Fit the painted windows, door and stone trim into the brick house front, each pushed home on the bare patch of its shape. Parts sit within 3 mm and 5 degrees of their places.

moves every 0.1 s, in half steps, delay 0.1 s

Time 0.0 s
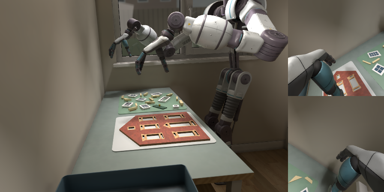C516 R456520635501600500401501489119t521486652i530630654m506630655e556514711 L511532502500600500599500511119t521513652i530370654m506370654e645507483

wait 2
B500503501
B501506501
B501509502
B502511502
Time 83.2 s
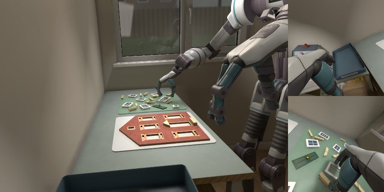C516 R536588586501600500409501542067t521515653i530601655m505601654e638518660 L549532347500600500596500529119t521513652i530370654m506370654e685507353

R495512526500504500500
R498510509
hold
R500500500
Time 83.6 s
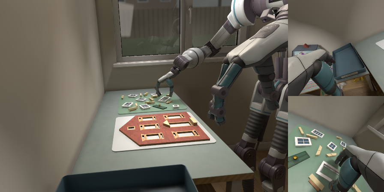C516 R535590593501600500411501546067t521515653i530601655m505601654e640515662 L549532347500600500596500529119t521513652i530370654m506370654e685507353

hold
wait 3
R500502500
R500508500
R500512502500502502500
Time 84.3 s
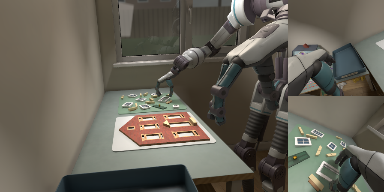C516 R535590593500600500411500546067t521515653i530601655m505601654e640515662 L549532347500600500596500529119t521513652i530370654m506370654e685507353

R500512502
R500512502
R500512500
R500512500
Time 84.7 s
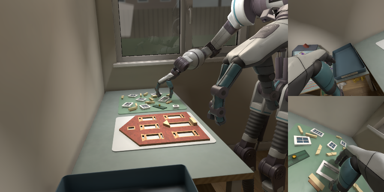C516 R535592593500600500411500547067t521515653i530601655m505601654e641517661 L549532347500600500596500529119t521513652i530370654m506370654e685507353

R500512500
R500512500
R500514500
R500512500
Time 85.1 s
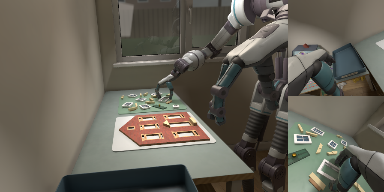C516 R535595593500600500411500547067t521515653i530601655m505601654e642518660 L549532347500600500596500529119t521513652i530370654m506370654e685507353

R500512500
R500512500
hold
R500500500
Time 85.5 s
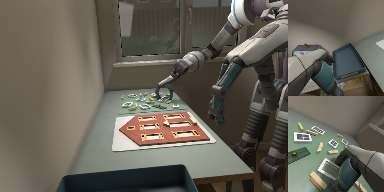C516 R535597593500600500411500547067t521514653i530601655m505601654e642519659 L549532347500600500596500529119t521513652i530370654m506370654e685507353

hold
Rt500499500
hold
hold
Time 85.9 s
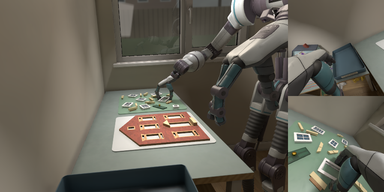C516 R535597593500600500411500547067t521514653i530602655m505601654e642519659 L549532347500600500596500529119t521513652i530370654m506370654e685507353

hold
R502496500
R502492500t500502500i500498500m500499500
Rt500505500i500495500m500495500
Rt500505500
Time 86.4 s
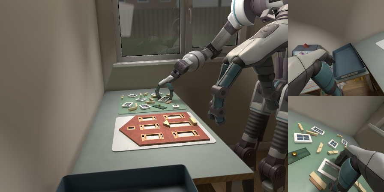C516 R535596593500600500411500547066t521515653i530601655m505601654e642519659 L549532347500600500596500529119t521513652i530370654m506370654e685507353

R500502500t500505500i500495500m500495500
Rt500504500i500495500m500496500
Rt500504500i500495500m500496500
Rt501500500i500499500m500501500
Rt500505499i500497499m501500500
Rt501511499i500494499m500498500
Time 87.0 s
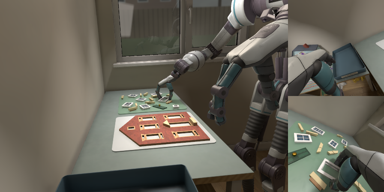C516 R535596593500600500411500547056t521519653i530594655m505595654e642519659 L549532347500600500596500529119t521513652i530370654m506370654e685507353

Rt501513498i500492498m500496499
Ri500492499
Rt501513498i500491499m500495499
hold
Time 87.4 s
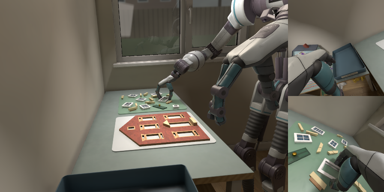C516 R535596593500600500411500547054t522521653i530594654m506595654e642519659 L549532347500600500596500529119t521513652i530370654m506370654e685507353

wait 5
R500484500
R500466498500498500500
R500450484500490500500
R503450467502480498500
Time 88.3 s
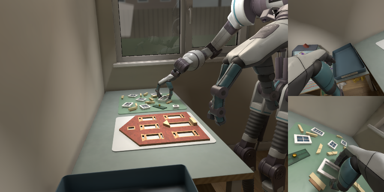C516 R535593593499600500411500546053t522521653i530594654m506595654e642518660 L549532347500600500596500529119t521513652i530370654m506370654e685507353

R502464446502472498500
R502480434500466500500e472486504
R504494427498462500500e473492498
R504498427498460500500e474496495
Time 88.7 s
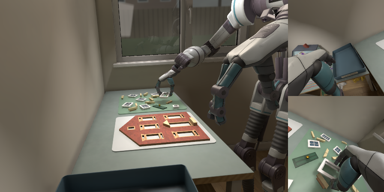C516 R535585583500600501404500530053t522521653i530594654m506595654e637514662 L549532347500600500596500529119t521513652i530370654m506370654e684507353

R502498428498460500500e473502490
R504502427500460500500e474504492
R504502427498460500500
R502500428498460498500
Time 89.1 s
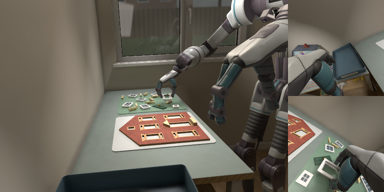C516 R536585569500600501400500502053t522521653i530594654m506595654e631514660 L549532347500600500596500529119t521513652i530370654m506370654e684507353

R502500428498462498500
R502500428498462500500
R504502427498460500500
R502500428498460500500
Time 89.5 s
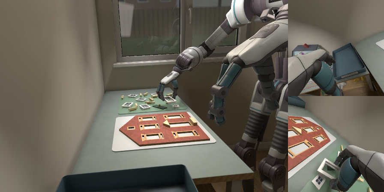C516 R537585554500600501403500475053t522521653i530594654m506595654e625517657 L549532347500600500596500529119t521513652i530370654m506370654e684507353

R502500426498462500500
R502500426498462498500
R502500428500460498500
R502500428500460500500
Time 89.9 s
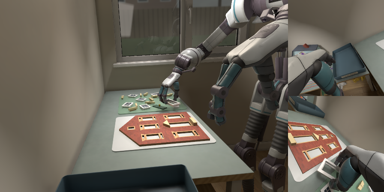C516 R537585539500600500414500449053t522521653i530594654m506595654e618520652 L549532347500600500596500529119t521513652i530370654m506370654e684507353

R504500427498462500500
R502500428498462498500t500513499
R502500428498462498500
R502500428498460498500
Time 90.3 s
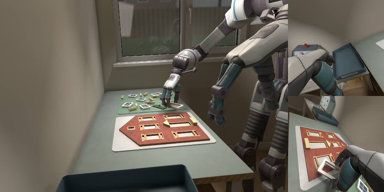C516 R538585524500600501431500427053t522521653i530594654m506595654e609523645 L549532347500600500596500529119t521513652i530370654m506370654e684507353

R502500428498460498500
R502500428500462500500
R502500426500462500500
R502500428500462498500
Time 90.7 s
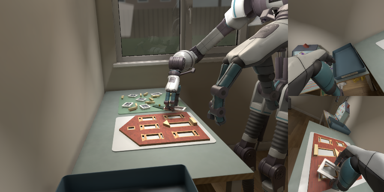C516 R538585509500600500454500411053t521521653i530594654m506595654e599526635 L549532347500600500596500529119t521513652i530370654m506370654e684507353

R502498428498462498500
R504500427498462498500
R502502428500462500500
R502504428500462500500
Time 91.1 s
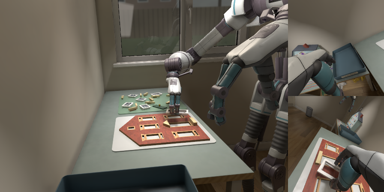C516 R539585494500600500480500402053t521521653i530594654m506595654e589528623 L549532347500600500596500529119t521513652i530370654m506370654e684507353

R502512436500466500500
R501518451500474498500
R502522471500484498500
R501520485500492500500
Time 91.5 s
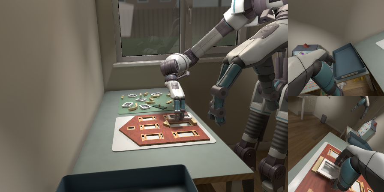C516 R539588481501600500504500400053t521521653i530594654m506595654e581530610 L549532346500600500596500529119t521513652i530370654m506370654e684507353

R502514498
R500506500
hold
hold
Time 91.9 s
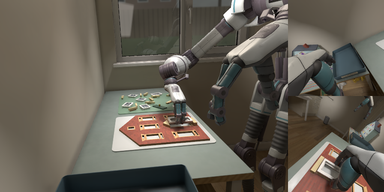C516 R539590479501600500508500400053t521521653i530594654m506595654e580531607 L549532347500600500596500529119t521513652i530370654m506370654e685507353

hold
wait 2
R502500500
R502504498500502500500
R502508498
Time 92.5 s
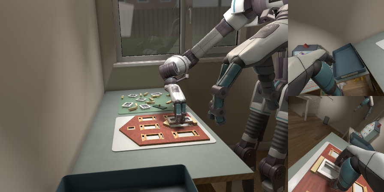C516 R540591479501600500507500400053t521521653i530594654m506595654e580531607 L549532347500600500596500529119t521513652i530370654m506370654e685507353

R500512498
R500510500
R500510500
R500510500
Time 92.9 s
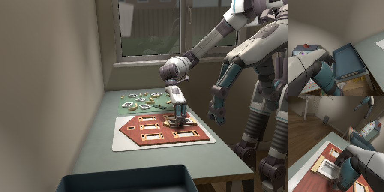C516 R540593479501600500507500400053t521521653i530594654m506595654e581532607 L549532347500600500596500529119t521513652i530370654m506370654e685507353

R500508500
R500504500
R500504500
hold
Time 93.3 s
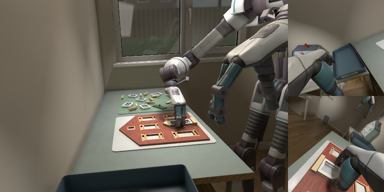C516 R540594479501600500507500400053t521521653i530594654m506595654e581533607 L549532347500600500596500529119t521513652i530370654m506370654e685507353

hold
R500500500t501511498i500493499
Rt500505500i500497500m500498500
R500498500t500499500i500501500m500501500
hold
Ri500501500m500501500
Rt500499500i500501500m500501500
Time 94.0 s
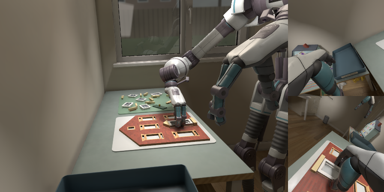C516 R540594479501600500507500400057t521519653i530595655m506596654e581533607 L549532347500600500596500529119t521513652i530370654m506370654e685507353

R500492500t500498500i500502500m500503500
R500484500t501501500i500498500m500498500
R500484500i500495500m500495500
R500492500m500495500
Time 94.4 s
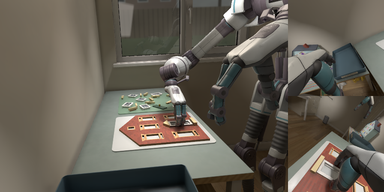C516 R540592479501600500507500400057t521518653i530595655m506596654e581532607 L549532347500600500596500529119t521513652i530370654m506370654e685507353

Ri500495500m500495500
Ri500496500m500495500
Rt500506500m500499500
R500502500t500502500i500499500m500499500
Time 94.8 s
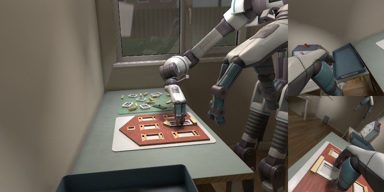C516 R540591479501600500507500400049t521519653i530589655m506589654e581532607 L549532347500600500596500529119t521513652i530370654m506370654e685507353

R500506500t500504500i500499500m500499500
R500508500t500505500m500498500
R500506500t500501500m501500500
R500502500t500506499i500497499m500498499
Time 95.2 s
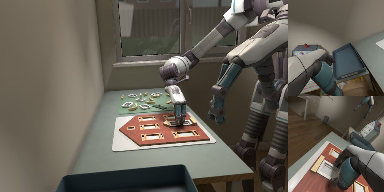C516 R540592479501600500507500400043t522525653i530588655m506588654e581532607 L549532347500600500596500529119t521513652i530370654m506370654e685507353

R500490500t500510498i500494499m500496499
R500478500t501513497i500492498m500495499
R500478500t501510498
Rt499495501i500506501m500503501
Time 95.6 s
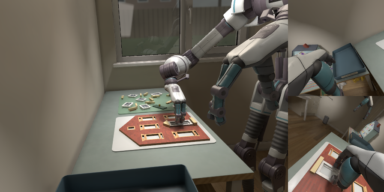C516 R539590479500600500507500400027t522535651i530581653m506584653e581532607 L549532347500600500596500529119t521513652i530370654m506370654e685507353

Ri500508502
hold
hold
R500492500
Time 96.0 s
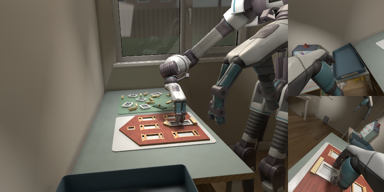C516 R540589479501600500507500400038t521529653i530588655m506588654e580531607 L549532347500600500596500529119t521513652i530370654m506370654e685507353

R500484500
R500480500
R500482500
R500488500
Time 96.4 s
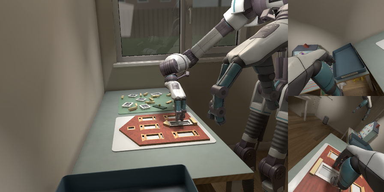C516 R540586479501600500507500400039t521529653i530588655m506588654e580530608 L549532347500600500596500529119t521513652i530370654m506370654e685507353

hold
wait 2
Rt500498501i500502501m500499500
Rt500490502i498512502m500490495
Rt500478503i495525502m501477475
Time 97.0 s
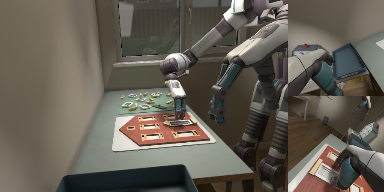C516 R540585479501600500507500400040t521528653i530588655m506588654e579530608 L549532347500600500596500529119t521513652i530370654m506370654e685507353

Rt501466500i494535498m502469452
Rt501471498i494526497m502479450
Rt501480496i496515496m501493470
Rt500490497i498507498m501498489
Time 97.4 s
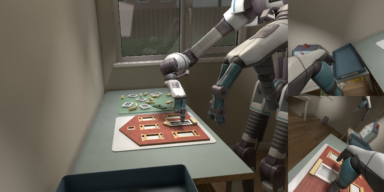C516 R540585479501600500507500400073t522496655i524623655m508556609e579530608 L549532347500600500596500529119t521513652i530370654m506370654e685507353

Rm500499494
hold
Rm500500496
R500500502
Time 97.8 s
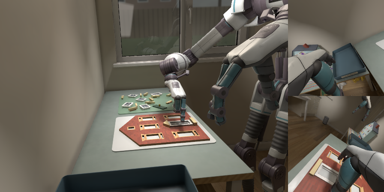C516 R540585479501600500507500400086t522486652i522630653m508554594e579530608 L549532347500600500596500529119t521513652i530370654m506370654e685507353

R499502515500496500500
R499504533500492500500t500507502i500498501
R500506555500486500500t500511502i500495502
R502506573500482500500t500513501i500492502
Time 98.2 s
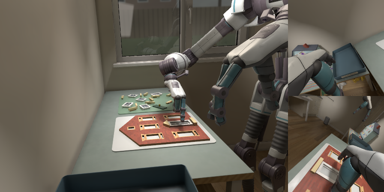C516 R540586482501600500509500400085t521487652i522630653m508554593e580529610 L549532346500600500596500529119t521513652i530370654m506370654e685507353

R501508590500480500500t500512500i500490501
R500510600500476500500t500510499i500490500
R499510605500474498500t500510500i500490500
R499510607500474498500t500509499i500490500e516460562
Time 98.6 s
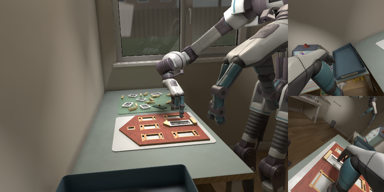C516 R540587499500600500523500403062t522503653i522617655m508554593e583524622 L549532347500600500596500529119t521513652i530370654m506370654e685507353

R501510606502474498500t500510494i499490500
R501510606502474500500t502511486i500489495
R501508604502474500500t502511482i501490489
R499508607502474498500t502506487i503490484
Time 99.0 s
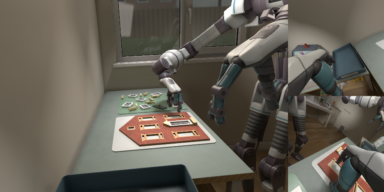C516 R540589521500600500541500409042t522517647i521604654m508554593e587516634 L549532347500600500596500529119t521513652i530370654m506370654e685507353

R499508607502474498500t501506493i503491486
R499508607502474500500t500507497i502491491
R501506606502474500500t500510499i501491497
R501506606502474498500
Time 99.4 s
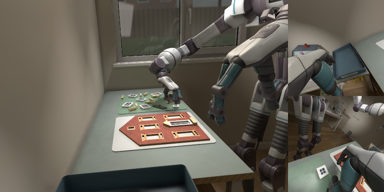C516 R540591542500600500557499418026t524526634i525590636m508554593e592509644 L549532347500600500596500529119t521513652i530370654m506370654e685507353

R501506606502474498500i501495500e513462532
R499506605502474500500t500501500i501495500
R498506595502478500500
R503510577502480500500t500501500i500498500
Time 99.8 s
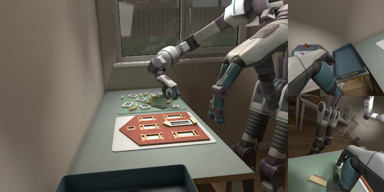C516 R541591564500600499571499430015t524534634i526583636m508554593e595501651 L549532347500600500596500529119t521513652i530370654m506370654e685507353

R501512549502488500500t500499500
R499514525502494500500t500501499i500498499m500500499
R500512508i500500499m501500500
R499506504502498500500i500499500m501500500
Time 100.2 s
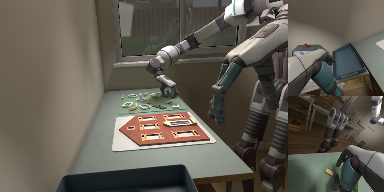C516 R541594576501600499577499437014t524534633i526580635m508554593e597499653 L549532347500600500596500529119t521513652i530370654m506370654e685507353

R500500500t500501500i500501500m500500501
Rm499500500
Ri500501500
hold
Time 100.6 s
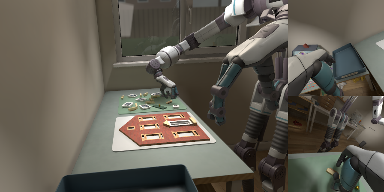C516 R541594576501600500578499437012t524535633i526581635m508554593e597500653 L549532347500600500596500529119t521513652i530370654m506370654e685507353

hold
R500502500
R500506500500502500500
R500512500
R500512498500502500500
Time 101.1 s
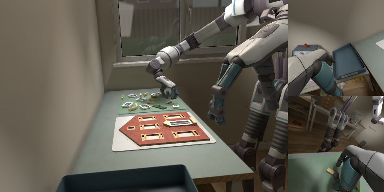C516 R541595576501600500578499437012t524535633i526581635m508554593e597500653 L549532347500600500596500529119t521513652i530370654m506370654e685507353

R500512498500502500500
R500512498
R500514500500502500500
R500512500
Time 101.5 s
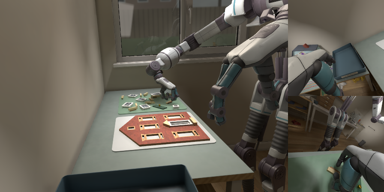C516 R541598576501600500577499436012t524535633i526581635m508554593e597501652 L549532347500600500596500529119t521513652i530370654m506370654e685507353

R500512500
R500512500
R500512500
R500510500
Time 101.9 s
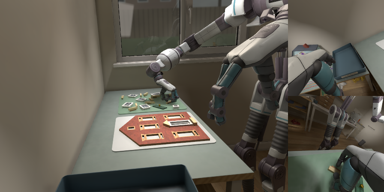C516 R541600576501600500576499436012t524535633i526581635m508554593e597502651 L549532347500600500596500529119t521513652i530370654m506370654e685507353

R500510500
R500508500
R500506500
R500498500
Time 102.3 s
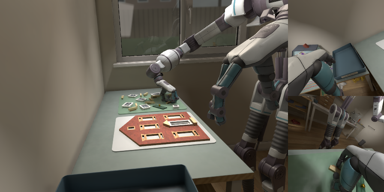C516 R541602576501600500576499436012t524535633i526581635m508554593e597503651 L549532347500600500596500529119t521513652i530370654m506370654e685507353

hold
R498498500
hold
hold
